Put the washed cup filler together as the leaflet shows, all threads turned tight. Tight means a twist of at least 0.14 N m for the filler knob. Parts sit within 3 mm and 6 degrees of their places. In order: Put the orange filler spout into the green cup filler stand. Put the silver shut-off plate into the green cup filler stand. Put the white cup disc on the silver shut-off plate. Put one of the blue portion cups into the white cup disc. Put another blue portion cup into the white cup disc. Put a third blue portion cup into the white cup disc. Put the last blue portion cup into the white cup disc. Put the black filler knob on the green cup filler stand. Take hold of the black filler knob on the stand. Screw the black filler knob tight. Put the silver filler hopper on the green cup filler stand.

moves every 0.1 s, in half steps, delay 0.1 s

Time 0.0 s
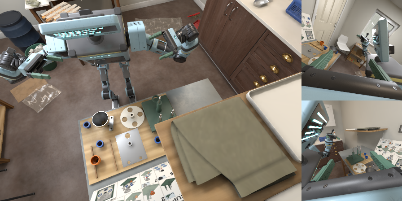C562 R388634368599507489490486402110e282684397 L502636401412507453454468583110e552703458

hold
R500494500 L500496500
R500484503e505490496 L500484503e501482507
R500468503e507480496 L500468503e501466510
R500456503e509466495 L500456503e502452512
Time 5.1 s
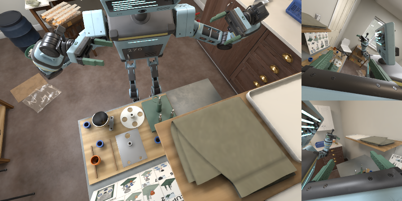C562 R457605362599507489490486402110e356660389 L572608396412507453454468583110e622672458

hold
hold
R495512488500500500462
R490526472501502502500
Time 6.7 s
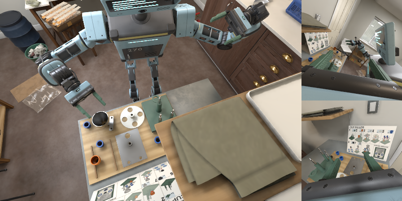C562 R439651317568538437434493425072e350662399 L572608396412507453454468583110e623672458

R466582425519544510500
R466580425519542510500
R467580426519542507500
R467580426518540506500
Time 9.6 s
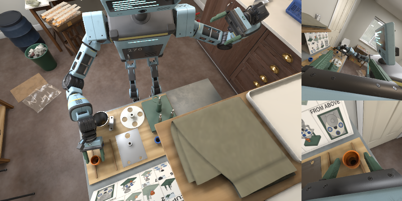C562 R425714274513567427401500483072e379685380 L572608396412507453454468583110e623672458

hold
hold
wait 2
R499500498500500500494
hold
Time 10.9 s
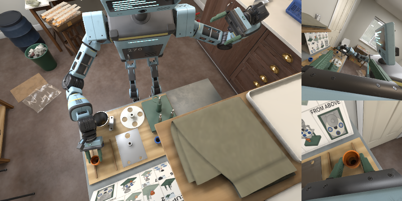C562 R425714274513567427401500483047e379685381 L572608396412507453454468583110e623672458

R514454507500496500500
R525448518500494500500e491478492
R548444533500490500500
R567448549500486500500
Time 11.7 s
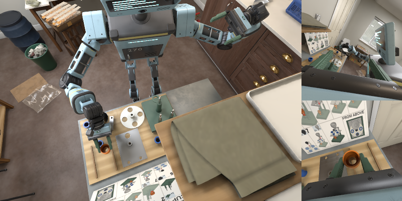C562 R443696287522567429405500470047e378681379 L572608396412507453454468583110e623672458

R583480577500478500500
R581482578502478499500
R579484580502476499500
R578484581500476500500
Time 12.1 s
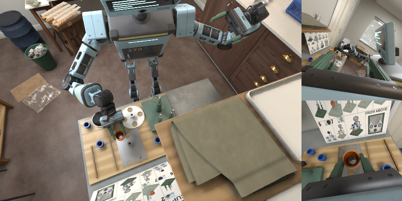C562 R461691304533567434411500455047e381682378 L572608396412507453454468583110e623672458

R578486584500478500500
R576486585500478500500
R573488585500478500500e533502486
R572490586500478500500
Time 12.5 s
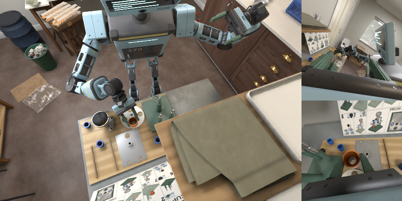C562 R478687322544567440419500441047e387684376 L572608396412507453454468583110e623672458

R570490587501480502500
R570490590503482500500
R566492588502484499500
R561494585500486500500
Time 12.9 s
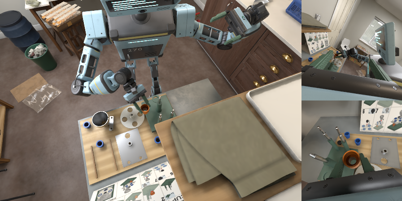C562 R493685341552567447429500429047e396685372 L572608396412507453454468583110e623672458

R553496576500490500500
R545498567500494500500
R535502551500496500500
R525508539
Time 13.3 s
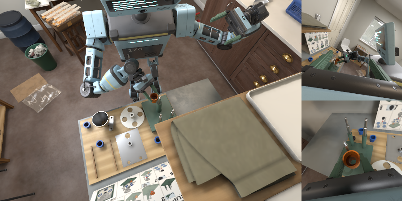C562 R505684357556567451435500424047e409687370 L572608396412507453454468583110e623672458

R514514523
R506516510
R503514503
R500510500
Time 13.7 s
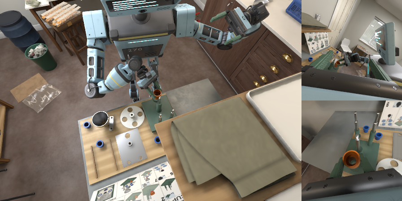C562 R508686363557567452435500424047e413689371 L572608396412507453454468583110e623672458

R499506498
R500504500
R500502500
R500502500
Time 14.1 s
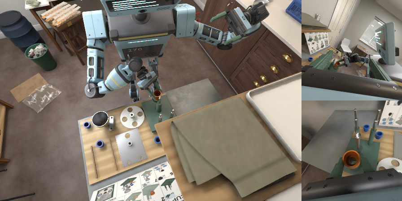C562 R508688363557567452435500424047e413690372 L572608396412507453454468583110e623672458

hold
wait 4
R500502500
R497504500
R494504502
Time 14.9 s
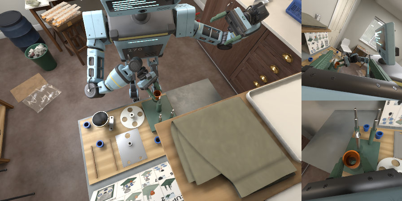C562 R508689363557567452435500424047e413690372 L572608396412507453454468583110e623672458

R494504502502500499500
R496506501
R497510500
R500512500
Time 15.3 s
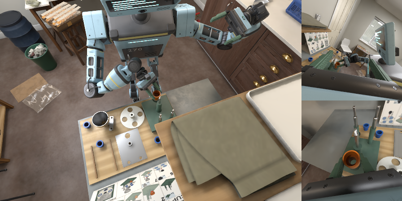C562 R507690363557567452435501424047e411691373 L572608396412507453454468583110e623672458

R500510500
R500508500
R500508500
R500510500
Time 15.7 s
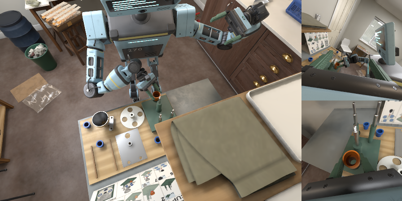C562 R507692363557567453435501424047e410692374 L572608396412507453454468583110e623672458

R500512500
R500512500
R500512500
R500512500
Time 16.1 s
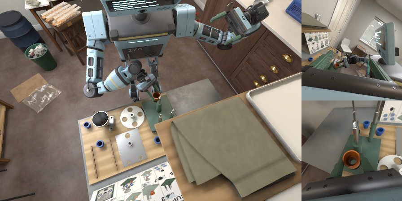C562 R507694363557567452435501424047e409694375 L572608396412507453454468583110e623672458

R500512500
R500510500
R500510500
R500512500
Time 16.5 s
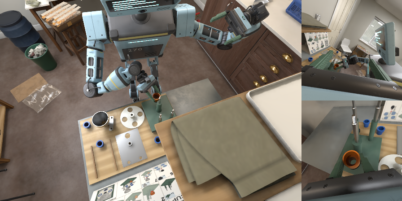C562 R507697363557567452435501424047e408695376 L572608396412507453454468583110e623672458

R500510500
R499506498
R499506498
hold
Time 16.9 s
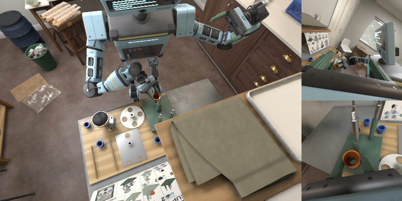C562 R507698363557567452436501424047e408696376 L572608396412507453454468583110e623672458

hold
R500500500500500500500
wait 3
R500500500500500500515
hold
hold
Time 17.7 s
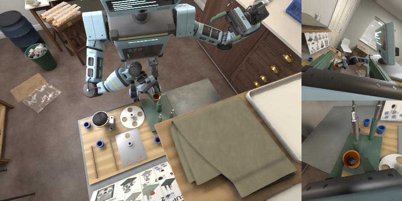C562 R507698364557567452436501424057e408696376 L572608396412507453454468583110e623672458

hold
R497496500
R493486504
R486472502501500502500
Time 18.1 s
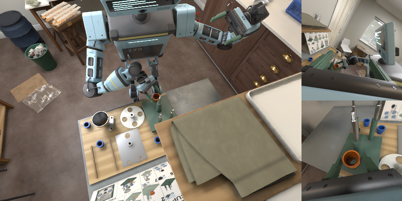C562 R507697364557567452436501424062e407695376 L572608396412507453454468583110e623672458

R478460495503498503500
R468458477505496506500
R459466454508494509500
R452478433507492512500
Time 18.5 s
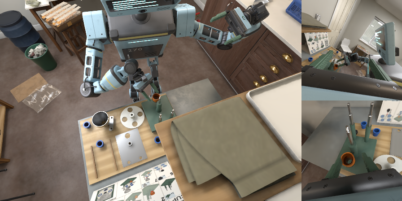C562 R501689361556570455437501422062e405691373 L572608396412507453454468583110e623672458

R450492419509492514500
R450502412512490514490
R450512409513490515500
R450520409511490517500
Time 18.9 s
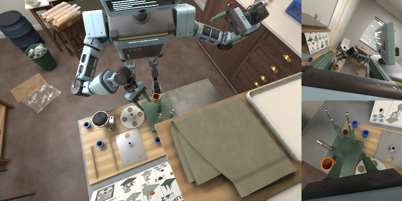C562 R490688343551578465442501418052e396683371 L572608396412507453454468583110e623672458

R453528409510488518500
R452534412510488518500
R452538412510490518500
R454540414508490516500
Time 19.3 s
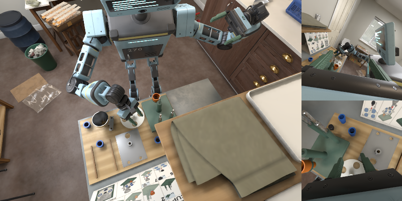C562 R480695324543587476450501414052e392677369 L572608396412507453454468583110e623672458

R456542417508490516500
R457544424507492515500
R462542433505494512500
R468538446502496509500
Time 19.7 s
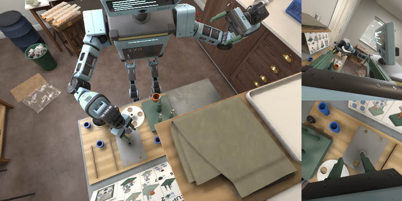C562 R471704306534593484456501410052e396673366 L572608396412507453454468583110e623672458

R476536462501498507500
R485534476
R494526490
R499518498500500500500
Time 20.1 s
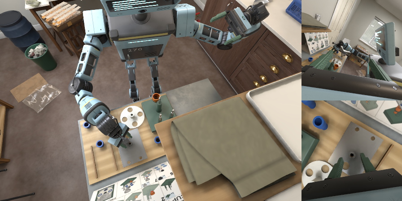C562 R466712299531594485457500410052e400672365 L572608396412507453454468583110e623672458

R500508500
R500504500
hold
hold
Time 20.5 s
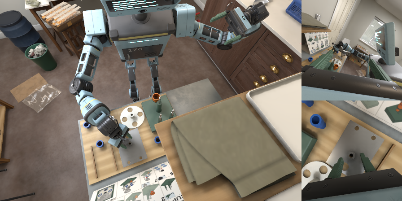C562 R466713299531594485457500410052e400673365 L572608396412507453454468583110e623672458

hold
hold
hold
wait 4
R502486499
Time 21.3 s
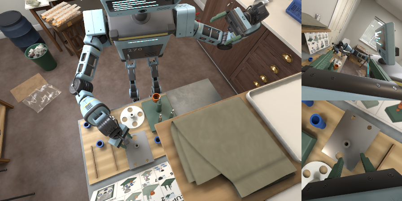C562 R466713299531594485457500410052e400673365 L572608396412507453454468583110e623672458

R506474501
R522472498
R535478495500502500500
R542488491500504500500
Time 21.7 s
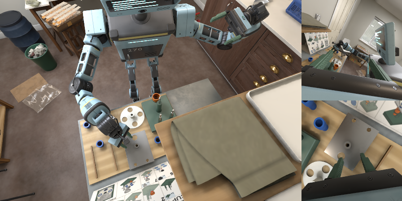C562 R468709299531594485457500410052e401671364 L572608396412507453454468583110e623672458

R542500491
R530512493500502500500
R517522496
R507524499
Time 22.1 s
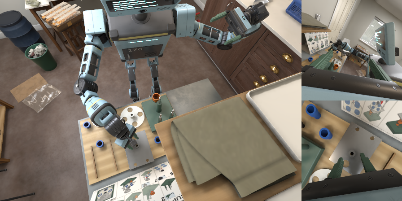C562 R476709297530594485455500411052e409670362 L572608396412507453454468583110e623672458

R502520499
hold
R500504500
hold
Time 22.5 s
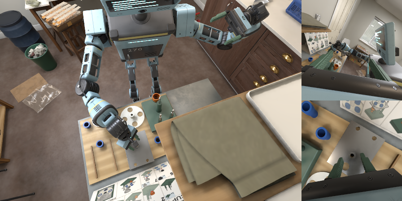C562 R477713297530594485455500411052e410672363 L572608396412507453454468583110e623672458

hold
R503514497500502500500
R507528496
R509534498
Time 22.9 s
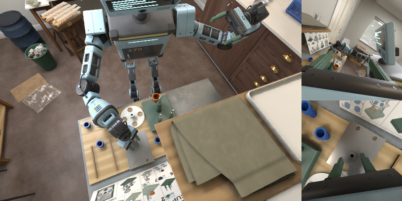C562 R477715296530594485454500411052e410672363 L572608396412507453454468583110e623672458

R506530498
R506524498
R503516497
R500508500
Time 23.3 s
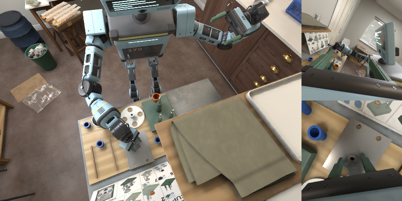C562 R479721296530594485454500411052e413674363 L572608396412507453454468583110e623672458

hold
R500500500
R500500500497500500460
R500500500498500501460
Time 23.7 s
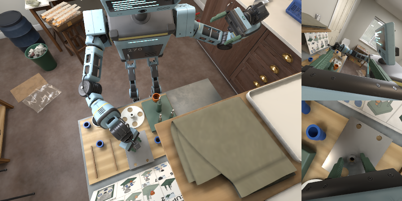C562 R479721296530594484454500411052e412675364 L572608396412507453454468583110e623672458

R500500500500500500460
R502500499500500500468
hold
hold
hold
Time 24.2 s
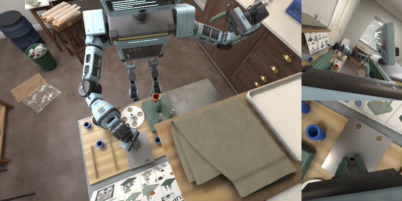C562 R479721296530594484454499411028e412675364 L572608396412507453454468583110e622672458

hold
R500486500
R498470501
R497450505
R494434515
R495418525
